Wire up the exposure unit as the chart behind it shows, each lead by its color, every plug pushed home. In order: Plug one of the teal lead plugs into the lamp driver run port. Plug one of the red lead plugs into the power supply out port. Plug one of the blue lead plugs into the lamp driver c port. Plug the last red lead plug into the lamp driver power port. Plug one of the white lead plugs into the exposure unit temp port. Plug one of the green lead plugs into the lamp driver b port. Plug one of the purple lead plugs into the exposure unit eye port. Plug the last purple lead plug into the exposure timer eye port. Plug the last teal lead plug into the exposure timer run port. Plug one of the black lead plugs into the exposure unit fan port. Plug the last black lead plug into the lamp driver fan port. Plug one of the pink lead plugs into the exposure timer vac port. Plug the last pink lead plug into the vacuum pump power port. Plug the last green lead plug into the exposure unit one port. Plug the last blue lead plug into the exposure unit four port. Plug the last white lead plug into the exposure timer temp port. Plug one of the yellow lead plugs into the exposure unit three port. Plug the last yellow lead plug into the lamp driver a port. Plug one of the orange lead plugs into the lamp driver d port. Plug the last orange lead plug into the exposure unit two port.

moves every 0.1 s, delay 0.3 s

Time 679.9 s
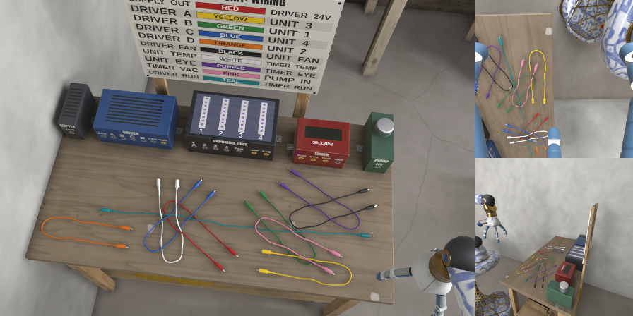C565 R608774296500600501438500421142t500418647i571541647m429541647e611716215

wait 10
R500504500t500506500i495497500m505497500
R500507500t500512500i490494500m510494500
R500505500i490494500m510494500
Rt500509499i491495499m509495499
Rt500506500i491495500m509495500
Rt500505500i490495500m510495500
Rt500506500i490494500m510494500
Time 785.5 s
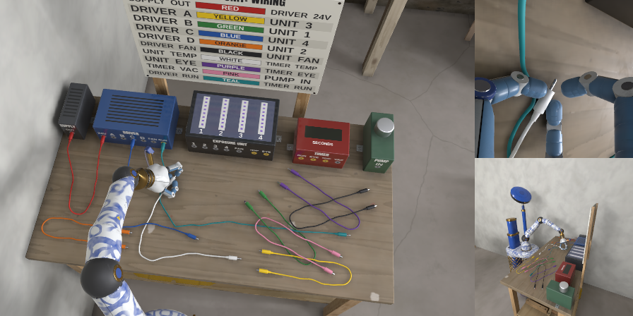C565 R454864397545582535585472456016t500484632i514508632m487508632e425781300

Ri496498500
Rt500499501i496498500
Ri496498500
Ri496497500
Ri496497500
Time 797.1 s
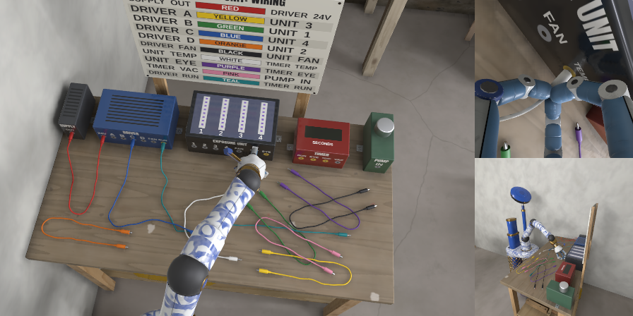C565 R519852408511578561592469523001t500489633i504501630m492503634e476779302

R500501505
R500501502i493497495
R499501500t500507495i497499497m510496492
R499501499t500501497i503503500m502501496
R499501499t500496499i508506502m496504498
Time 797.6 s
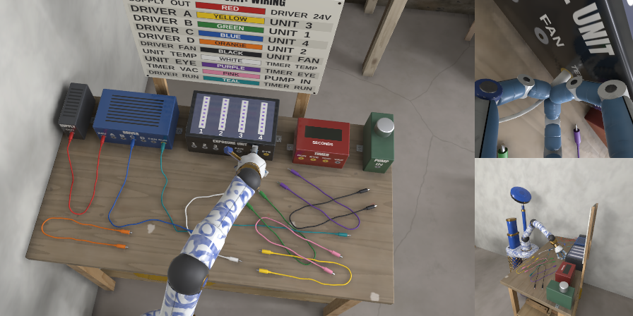C565 R519852408511578562592468523001t500489633i504501630m491503634e476779302

R500500498t500495500i509506503m494503499
R500497495t500495501m494503500
R499493493i506504502
R498488490t500497500i504502501m497502501
R498484486i502501500
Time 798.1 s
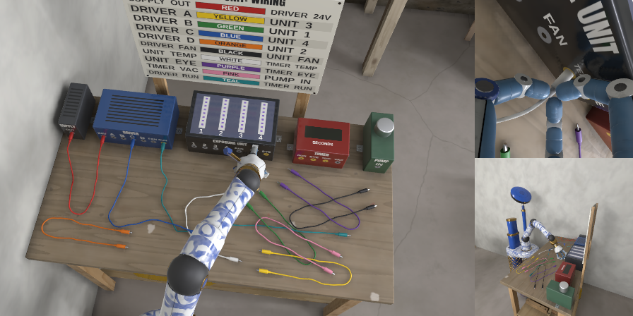C565 R519852406511578562592468523015t500484633i513508632m487508632e475778300

R498478481
R498476480
R498485487
hold
hold
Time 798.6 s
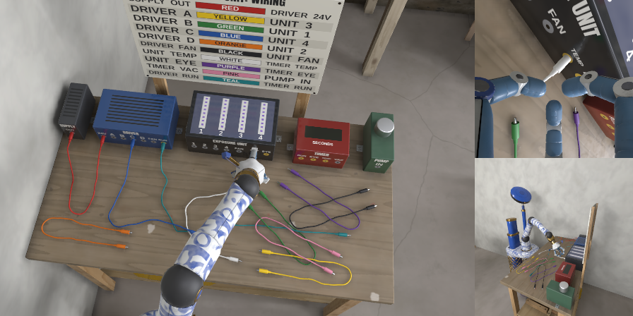C565 R518842398512577562592468522020t500482632i516509633m485509633e472772292

hold
R504503496496496501500t500497500i502501500m498501500
R508507491492491501500t500496500i503502500m497502500
R511510487489486501500
R512511485488481501500
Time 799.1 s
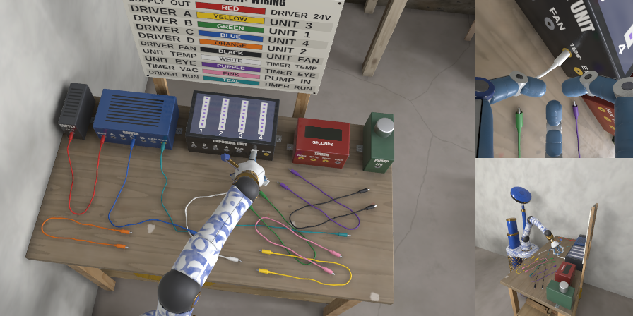C565 R518843396508580559591470528022t500481632i516509633m484509633e473772291

R515511482489476500500
R517510478492473499500
R518508475498472501500
R519507475503472502500
R518508478507474504500
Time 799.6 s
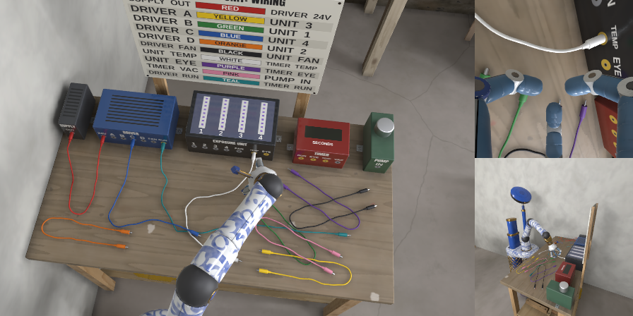C565 R525848387491590543574477563027t500478632i518511633m482511633e484777295

R514511482509478506500
R509516489507485506500
R504519495504492504500
R500513498502497502500
R500505499
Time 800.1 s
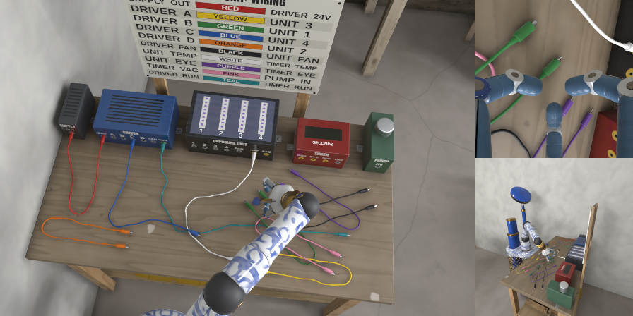C565 R532855376465583544542472587027t500478632i519511633m482511633e499784291

hold
hold
R496502504500494500500
R493505509500489500500
R492509511500487500500
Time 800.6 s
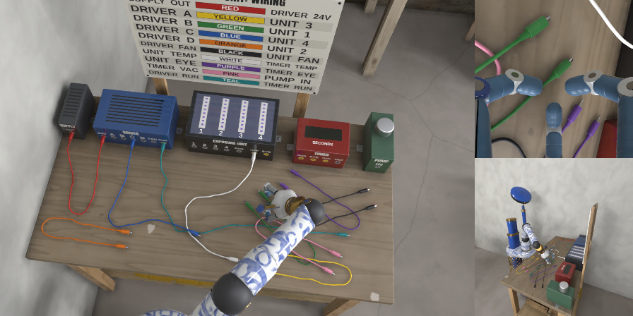C565 R532857376463582544541471587027t500478632i519511633m482511633e501785291

R491510510500488500500
R494511507500493500500
R497510504t500504500i497498500m503498500
R499506501t500506500i496497500m505497500
Ri496497500
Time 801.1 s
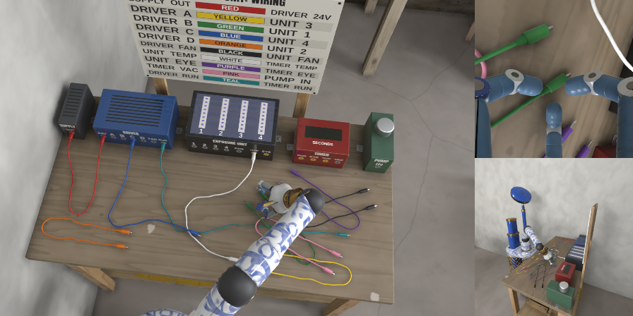C565 R528862380455582536523472593027t500478632i519511633m482511633e505793298

R500502500500503500500t500504500i495497500m504497500
R500503500500506500500t500503500i495498500m504497500
R500503500500506500500t500503500i495498500m504497500
R500503500500505500500t500504501i495497500m504496500
R500502500500504500500t500504501i500499500m504496500
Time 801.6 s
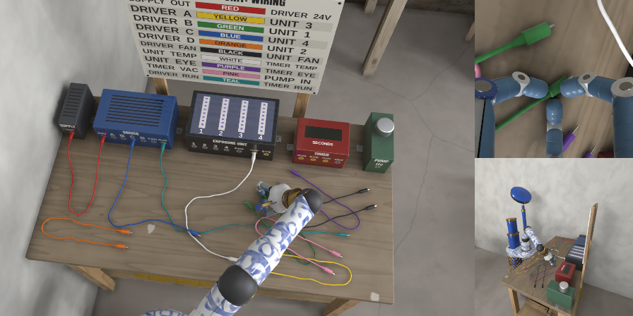C565 R528864380457582538527471592012t500486632i512507633m489508633e504792297

Rt500502501m500499500
R499503501500501500500t500501498i496498497m503497497
R499502501t500502497i494496496m505496495
R499500501
R500497500i496498498
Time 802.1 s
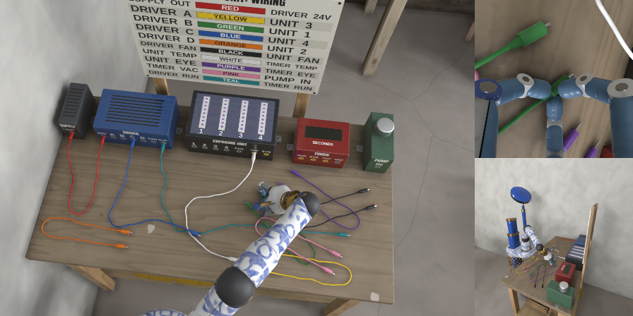C565 R528864380459582540531471590009t500488633i512507633m490507634e503790296

R500493500i498500500
R500490500t500504498i499500501
R500488500t500504497
R500487500m504496497
R500485500
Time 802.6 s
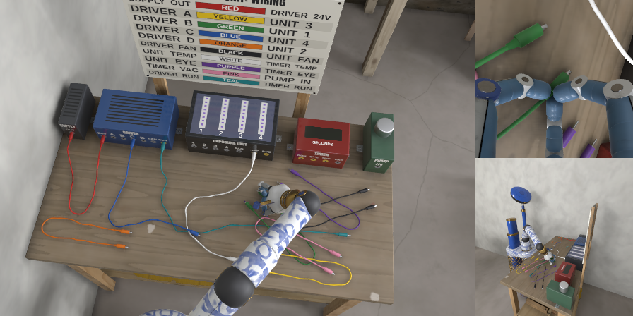C565 R528861381459582540532471590005t500488632i507505631m492506632e502790296

R500485500
R500491500
R500497500
hold
hold
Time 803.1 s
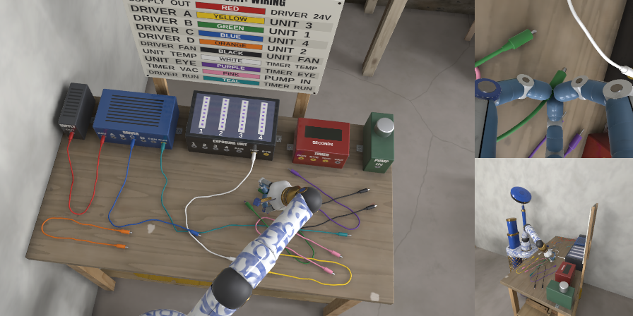C565 R528854381459582540532471590004t500488632i508505632m492506632e501788295

R491490501499502500500t500505497i497498498m505493495
R480479503498505499500m506493495
R470468504497508497500t500506496
R464461504496510496500m506493494
R459458504496512497500t500506497i494497496m508495494
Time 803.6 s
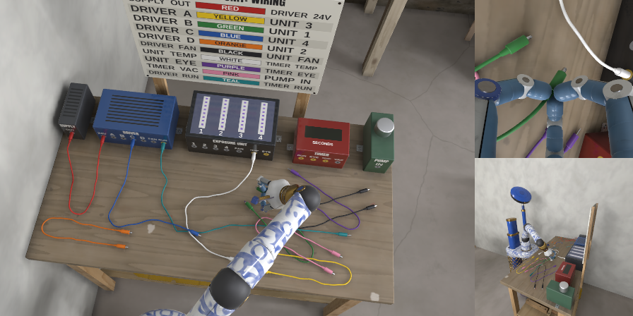C565 R524850381461583541535472590004t500488632i507504631m492506632e497784294

R456459505496513497500t500507496i493496495m509494493
R450467505496513498500i492496494m510494492
R444477505497512499500t500508495
R440489504498512499500
R438498504499513499500i492496495m511493492
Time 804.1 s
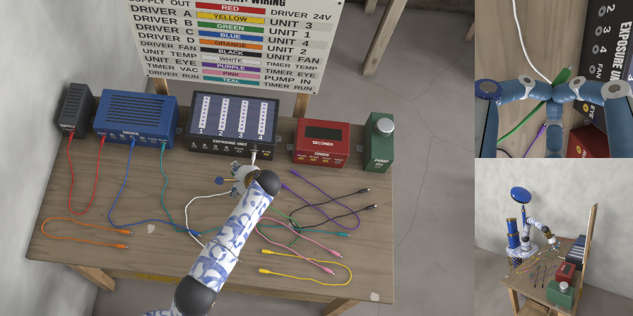C565 R498828384477588542555476580001t500490632i506503630m492505632e477770287

R438502503500513500500
R438504503501513501500
R438504503502513501500
R438504503504513501500
R439506505506513501500
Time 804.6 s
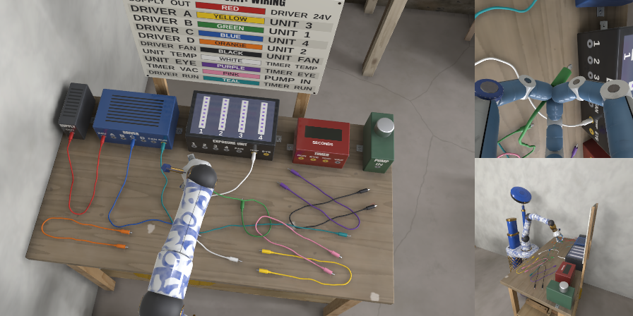C565 R464828387488588546573476564001t500490632i506503630m493505633e461764279

R440509508507513501500
R444517514508513500500
R448524520510513500500
R451529525513513500500
R454531527515513499500
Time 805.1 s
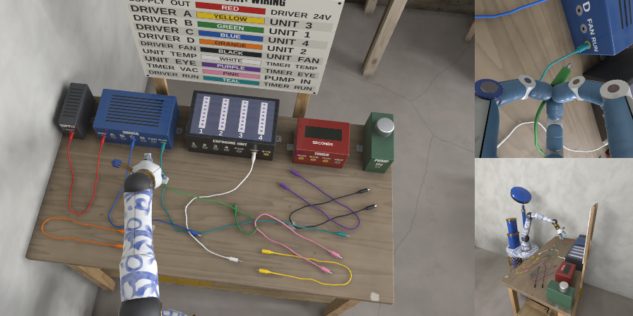C565 R434833392499582557585471543001t500490632i506503631m493505633e451764279

R460531530515512498500
R467528533515511498500
R481522532511507498500
R493514528506503498500e481522520
R501507517e494512513
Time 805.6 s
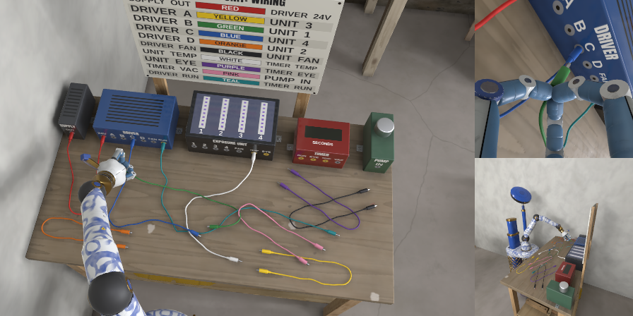C565 R411848408515566574592463514001t500490632i506503631m493506633e428775292

R503503507e498504504
R502500501501500500500t500507495i493497495m510493492e499501500
Rt500506496i495498496m508494493
hold
hold
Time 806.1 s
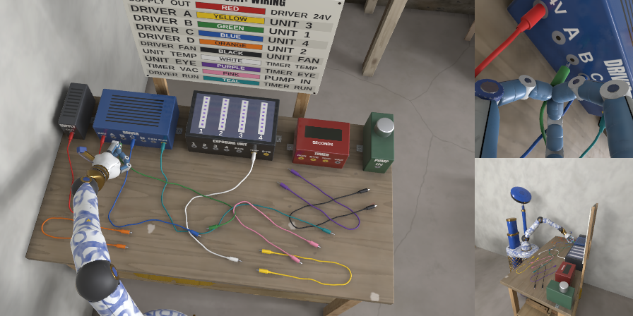C565 R409852416518562577591461510001t500490632i506503631m493506633e423781298

hold
hold
R502499500
hold
hold
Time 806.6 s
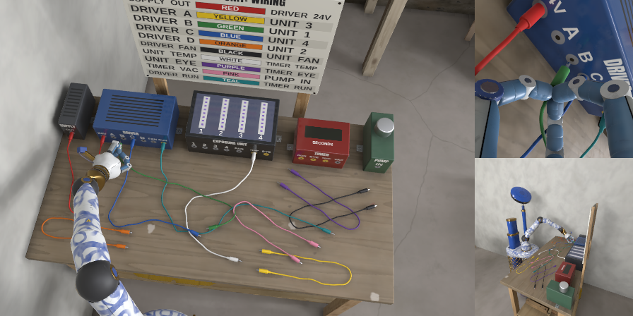C565 R409852416518561577591461510001t500490632i506503631m493506633e423781298

hold
hold
R500500500
hold
hold
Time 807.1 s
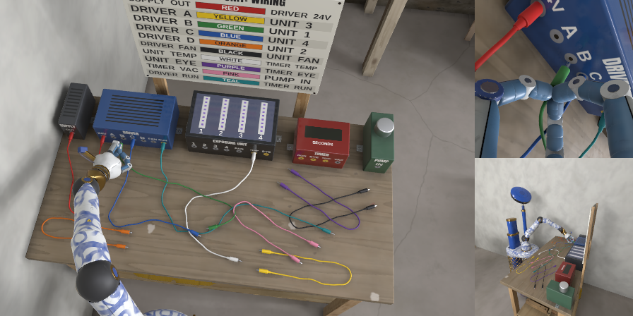C565 R410852416518561577591461510001t500490632i506503631m493506633e423781298

R499498503499502500500
R497497505498503501500
R499500505498502501500
R504503505
R503503504
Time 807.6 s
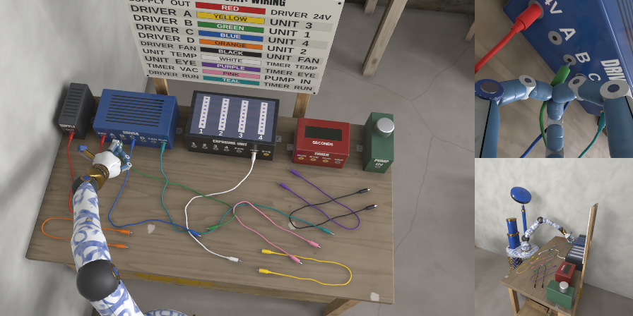C565 R409852417520563575592461508001t500490632i506503631m493506633e423782299

R502501503
R501500504
R500500504
R500499504t500507496i494497496m509493493
Rt500507495i493496495m511493492
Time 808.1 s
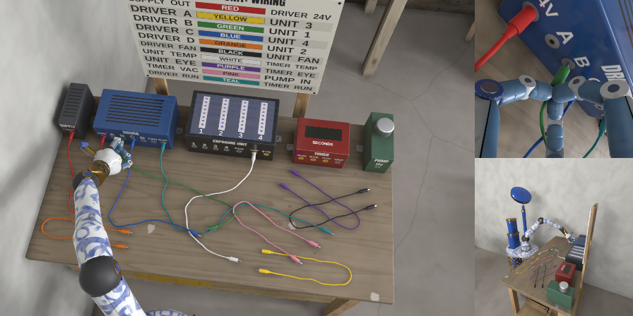C565 R410853419520564575592462508001t500490632i506503630m493506633e424783301

Rt500508495i492496495m512492491
hold
hold
R501499506i492496494
R502498509
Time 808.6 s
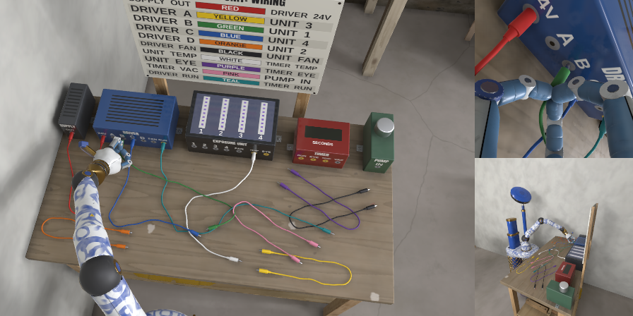C565 R410853419520564575592462508001t500490632i505502630m492505633e423784302

R502498510
R503499512
R504500513
R505500514
Rt500508496i495497496m513493491
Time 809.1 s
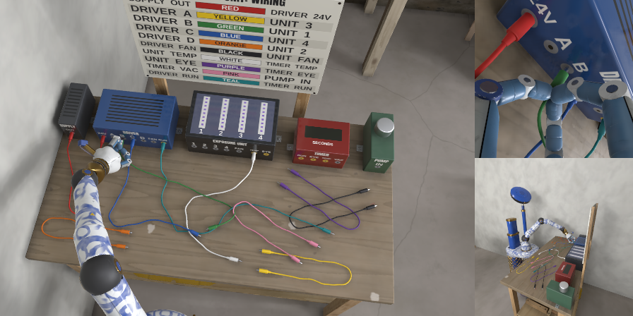C565 R409852420520564575592462508001t500489632i504502629m490505634e424785303

R504501512t500506498i498498498m512494493
R503501509t500504500i501500501m510495495
R501503499
R499498493t500499500i501500500m503500498
R499499495t500496500i505502501m498503499
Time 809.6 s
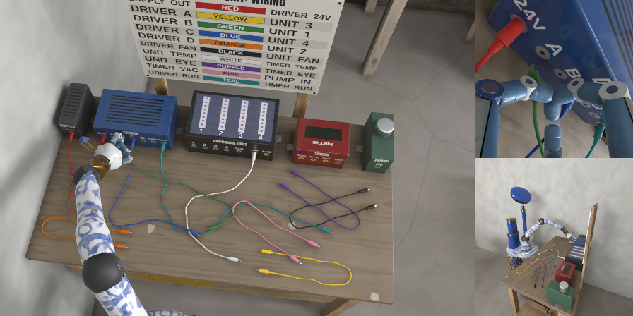C565 R411853424520564574592462508000t500492631i505504630m493502632e424786305

R500500497t500494501i508504502m495505500
R500499497t500495501m495505500
R499497495m495503501
R499495492t500498500i503501500m496502501
R498490488t500496500i503502500m494503501
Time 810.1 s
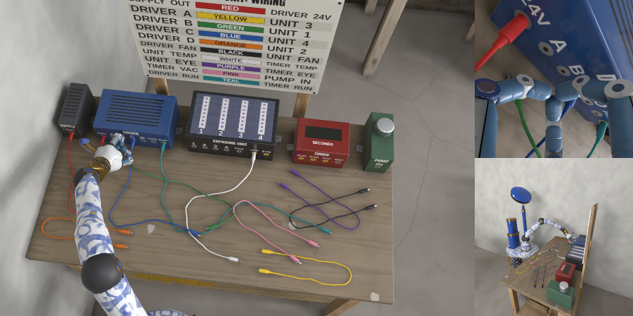C565 R410852421520563575592462508010t500486632i511507632m490506632e424784303

R496485484m497502500
R496480480i502501500
R496478479
R498486486
hold
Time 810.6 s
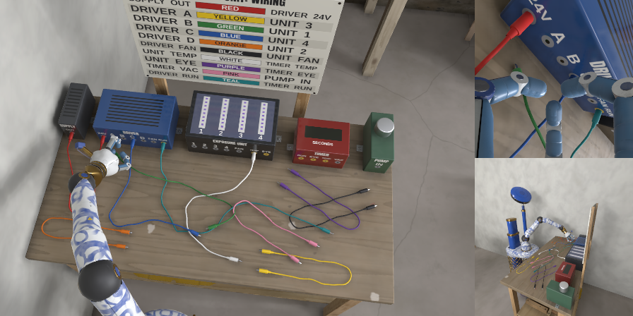C565 R408844412520563575592462508020t500482632i515509633m484509632e425779296

R500500500
hold
hold
hold
hold
hold
